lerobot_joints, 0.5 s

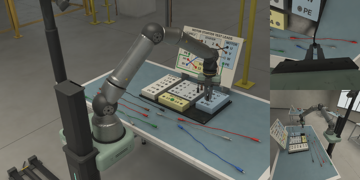R joints 24 35 2 90 -7 59 -41, 541 -223 1003, -10 -5 -99, 39 -92 0, 12. Torso joints 565. Base. Camera -710 -1002 1888, 60 63 -49, 70 -71 -7
{"j1.pos": 23.7, "j2.pos": 35.4, "j3.pos": 2.3, "j4.pos": 90.1, "j5.pos": -6.9, "j6.pos": 59.1, "j7.pos": -41.1, "grip.pos": 11, "t1.pos": 565.1, "forward.pos": 0.0, "left.pos": 0.0, "turn_left.pos": 0.0}

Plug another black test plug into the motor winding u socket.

{"j1.pos": 33.4, "j2.pos": 42.1, "j3.pos": 12.1, "j4.pos": 77.6, "j5.pos": 0.8, "j6.pos": 56.2, "j7.pos": -62.1, "grip.pos": 0, "t1.pos": 565.1, "forward.pos": 0.0, "left.pos": 0.1, "turn_left.pos": 0.0}
